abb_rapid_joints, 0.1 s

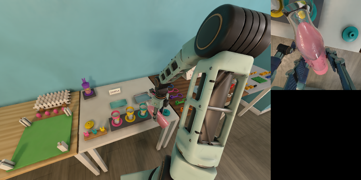R joints 33 27 24 123 -23 38 -30, 402 -98 126, -6 -5 -100, 62 -78 0, 58. Torso joints 376. Base. Camera 3 122 740, 74 -12 -66, -16 -99 0
MoveAbsJ [33.0,26.8,24.0,122.8,-23.2,37.8,-30.4], vmax, fine, tool0;
g_MoveTo 57.7;
Set_torso [375.9];
Set_base [0.0,0.0,0.0];

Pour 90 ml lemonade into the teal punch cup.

MoveAbsJ [33.0,26.5,24.1,122.9,-23.0,38.0,-30.4], vmax, fine, tool0;
g_MoveTo 44.8;
Set_base [0.0,0.2,0.0];
